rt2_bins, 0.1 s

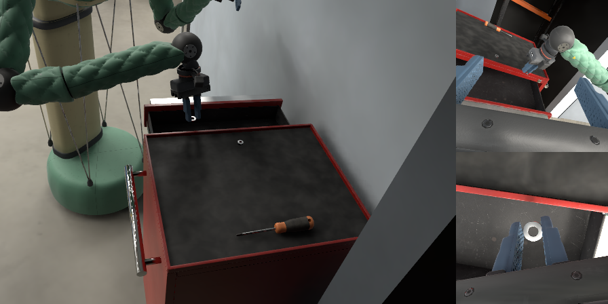R 723 -281 1004, 28 -13 -95, -41 -91 0, 22. L 578 89 1214, 53 -84 -7, -81 -53 26, 110. Camera 1215 -1140 1768, -28 69 -67, 86 49 14

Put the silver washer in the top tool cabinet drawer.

0 124 131 109 129 129 125 255 128 128 128 128 128 128 0
